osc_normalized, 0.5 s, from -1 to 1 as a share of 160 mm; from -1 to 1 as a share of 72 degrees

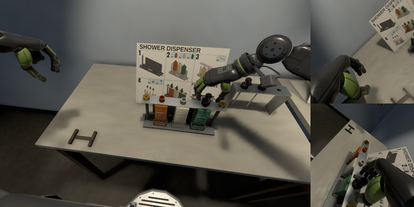R 457 -145 198, 0 -1 -100, 15 99 -2, 49, tips 15 15 124, 21 79 126, 4 79 125, -12 79 122, -27 82 110. L 398 379 309, 0 -1 -100, -99 17 0, 33, tips 15 -23 125, 23 -71 125, 7 -71 125, -10 -40 66, -21 -39 59. Base. Head 7 50. Camera 98 10 570, 64 8 -77, 12 -99 0

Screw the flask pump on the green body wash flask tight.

[-0.003, -0.001, -0.090, 0.000, 0.005, 0.417, -0.03, 0.000, 0.000, 0.000, 0.000, 0.000, 0.000, 0.000, 0.000, 0.000, 0.000, 0.000, 0.000, 0.000, 0.000, 0.000, 0.003, 0.004, -0.002, 0.000, 0.000, 0.000, 0.32, 0.000, 0.000, 0.000, 0.000, 0.000, 0.000, 0.000, 0.000, 0.000, 0.000, 0.000, 0.000, 0.000, 0.000, 0.000, 0.000, 0.000, 0.000, 0.000, 0.000]
